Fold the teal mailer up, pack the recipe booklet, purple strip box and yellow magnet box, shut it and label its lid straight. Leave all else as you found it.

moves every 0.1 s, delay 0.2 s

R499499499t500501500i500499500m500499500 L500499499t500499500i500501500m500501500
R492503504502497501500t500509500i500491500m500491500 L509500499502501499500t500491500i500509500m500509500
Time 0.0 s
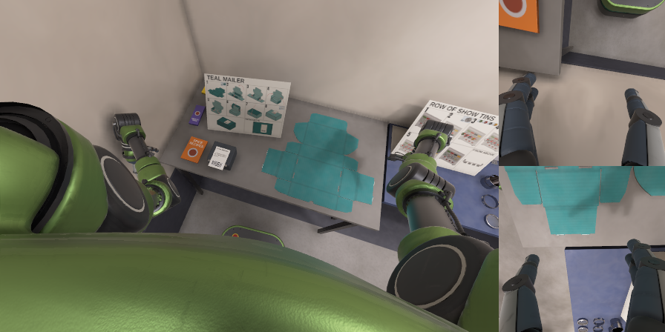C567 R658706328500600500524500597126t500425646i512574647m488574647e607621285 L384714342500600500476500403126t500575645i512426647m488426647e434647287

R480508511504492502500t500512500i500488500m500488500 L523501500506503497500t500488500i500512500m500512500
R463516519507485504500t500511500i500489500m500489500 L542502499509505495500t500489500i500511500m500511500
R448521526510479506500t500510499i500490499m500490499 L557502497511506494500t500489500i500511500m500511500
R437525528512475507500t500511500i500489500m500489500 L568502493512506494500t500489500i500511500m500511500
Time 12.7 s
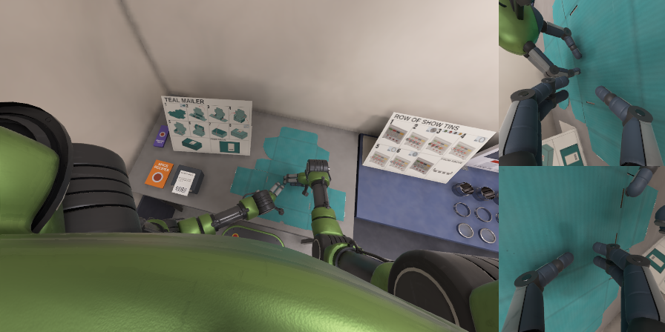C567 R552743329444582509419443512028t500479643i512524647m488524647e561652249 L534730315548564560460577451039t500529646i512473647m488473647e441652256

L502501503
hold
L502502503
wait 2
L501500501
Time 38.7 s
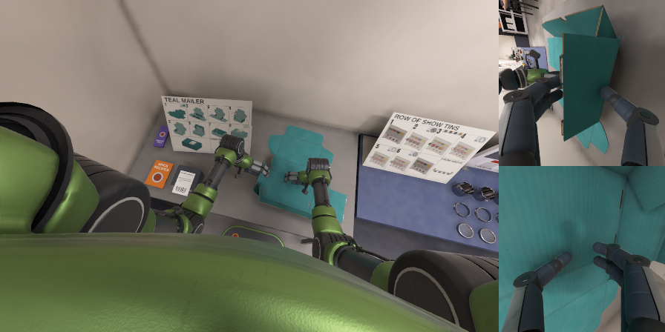C567 R554742332446583513419444518031t500476644i512524647m488524647e561652249 L517719332572565475439576521055t500536645i512465646m488465646e454653265

L531500486
L522500491
L510500496
L494497502
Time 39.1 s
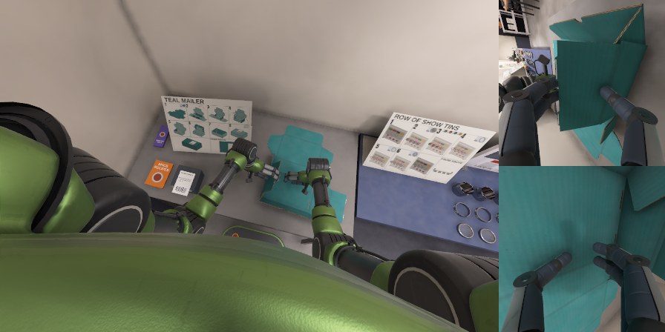C567 R554742332445583513419444518031t500477644i512524647m488524647e561652249 L528717327572565475439576521056t500537646i512464647m488464647e454653265

L480494505t500496499
L467491509i500502500m500502500
Rt500467503 L459488511t500494498i500505499m500505499
L455485511t500501500i500499500m500499500
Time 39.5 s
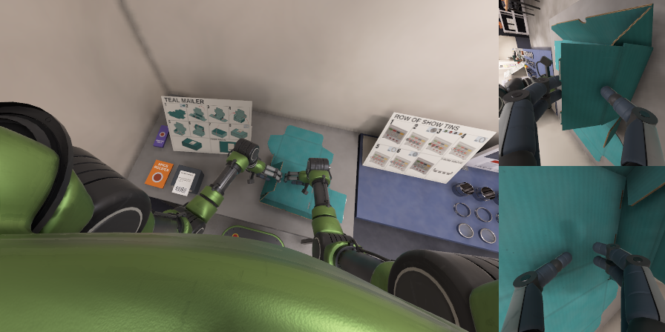C567 R554742332445583513419444518031t500477644i512524647m488524647e561652249 L527716326572564475439577521056t500537646i512464647m488464647e454653264

L454483510i500498500m500498500
L459484509
L466487507i500499500m500499500
L479492505
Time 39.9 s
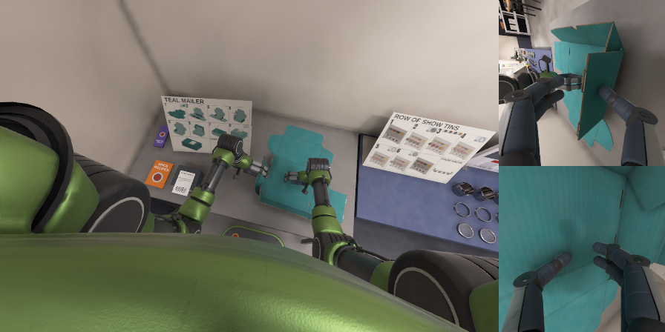C567 R554742332445583513419444518031t500477644i512524647m488524647e561652250 L512711330573564475440577521053t500536645i512465646m488465646e452653260

L490497503
hold
L500500501
hold
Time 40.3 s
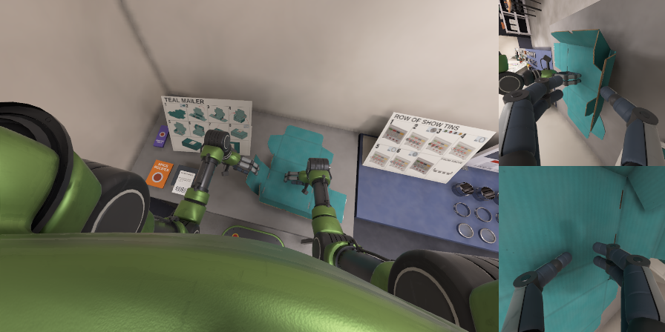C567 R554742332445583513419444518031t500477644i512524647m488524647e561652250 L503708331573564475440577521055t500537646i512464646m488464646e451653259

hold
R498512495t500468503 L501500499 B502501499
R498512492 L501500496 B504503497
R498512490 L501501493 B507505496
R498512488499499501500 L501501490500499500500 B509506495
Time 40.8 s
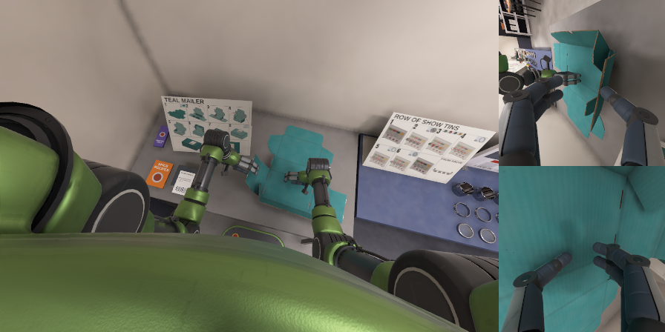C567 R554742332445583513419444518031t500477644i512524647m488524647e561652250 L503707331573564475440577521055t500537646i512464646m488464646e451653259

R498512486499498501500 L501501488 B511507494
R498512486500498502500 L501501487500498500500 B511507493
R499512486500498502500 L501501487 B511507494
R499512487 L501501488 B509506495
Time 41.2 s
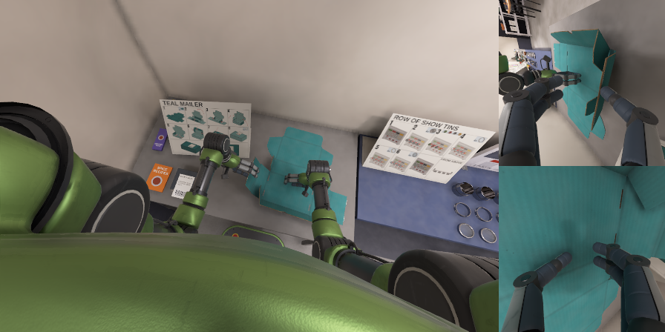C567 R554742329446583513419444518031t500477644i512524647m488524647e560652247 L503707328573564476439577521055t500537646i512464646m488464646e450653255

R499512489 L501500490500499500500 B507505496
R498512492500499501500 L501500493 B505503497
R498512494
hold
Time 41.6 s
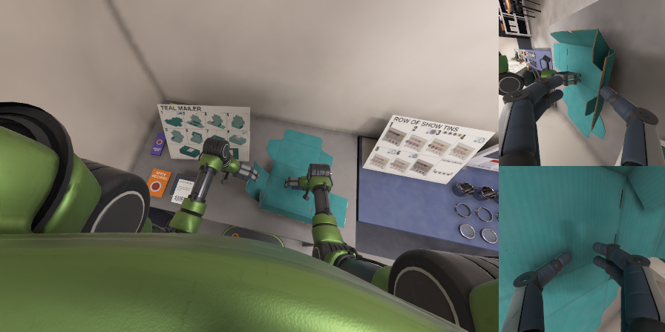C567 R554742324445583512419444517031t500477644i512524647m488524647e560653242 L503708323573564477439577520055t500537646i512464646m488464646e449652250

hold
hold
hold
hold
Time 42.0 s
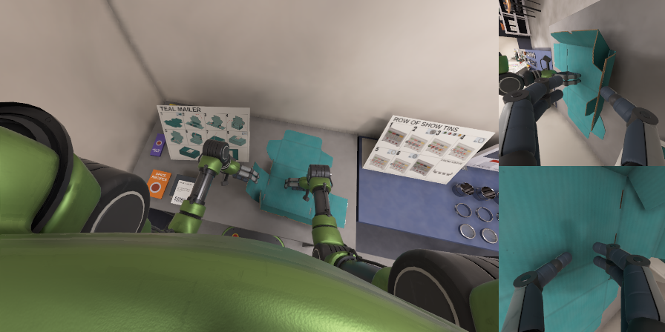C567 R554742324445583512419444516031t500477644i512524647m488524647e560653242 L503707322573564477439577520055t500537646i512464646m488464646e448652249

R501501501500500500500
hold
hold
R501505499
Rt500475501
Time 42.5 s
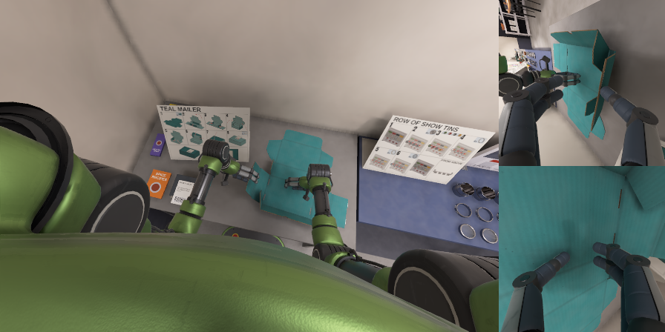C567 R554741324446583512418445516036t500472646i512524647m488524647e560653241 L503708322573564477439577520055t500537646i512464646m488464646e448652249

R501500500500500500500
Rt500477501
Rt500481501
Rt500486500
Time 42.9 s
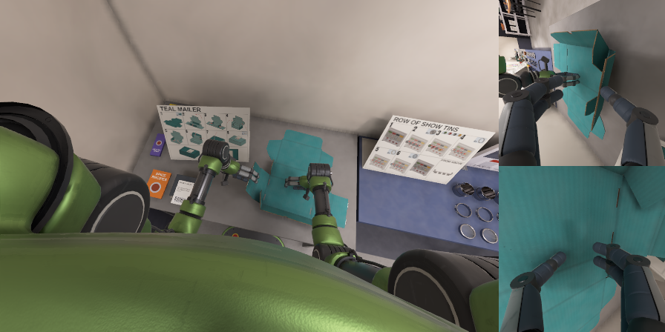C567 R554740325446583512418445516042t500465647i512524647m488524647e560653241 L503707322573564477439577520055t500537646i512464646m488464646e448652249

Rt500488501
R500500499500500500500t500490501
Rt500492501
Rt500494500
Rt500498500
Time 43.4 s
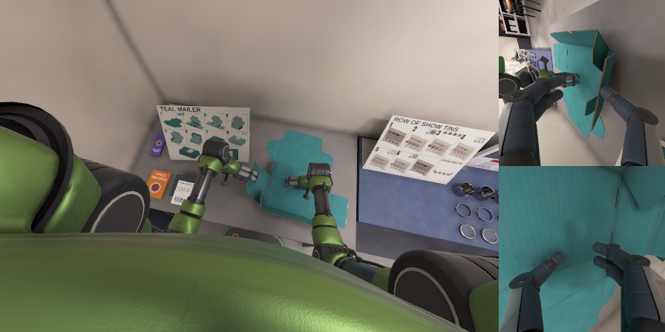C567 R553739325446584512418445516044t500463648i512524647m488524647e560653241 L503708322573564477439577520055t500537646i512464646m488464646e448652249

Rt500500499
R500501499t500498499i500503500m500503500 L498493501t500491500i500508500m500508500
Rt500499499 L495481505500500501500t500496499i500502500m500502500
Rt500500499i500503500m500503500 L501476505500499503500t500486497i500510499m500510499
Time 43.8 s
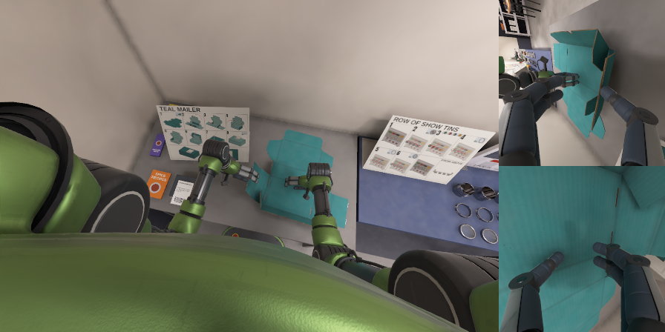C567 R553739324446584512418445516043t500464647i512524647m488524647e559653240 L503707321573564477439577520055t500537646i512465646m488464646e448652248

Rt500502500 L514482501501499505500t500475491i500520495m500520495
Rt500503500 L525491495502500506500t500496500i500504500m500504500
Rt500506500 L527498493502501506500t500503502i500499501m500499501
R500496498500500501500t500506499 L531502491502500506500t500510505i500495503m500495503
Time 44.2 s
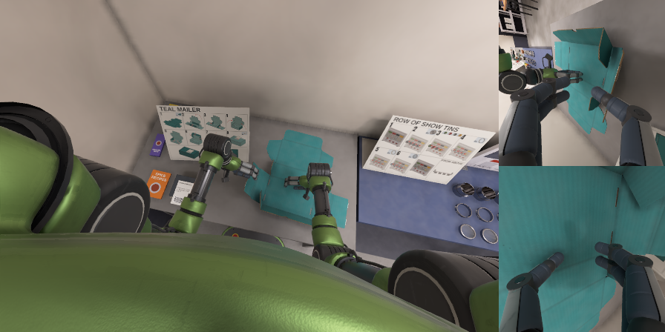C567 R553740324446583512418445516046t500465646i512528647m488528647e559653240 L505701323571567478436574519021t500517641i512479644m488479644e448652250

R500490497 L540505489503500508500i500499501m500499501
R505484497500501502500 L552510487503500511500
R514479498501502502500 L563515484504500513500
R527480500502505504500 L569521483505500514500
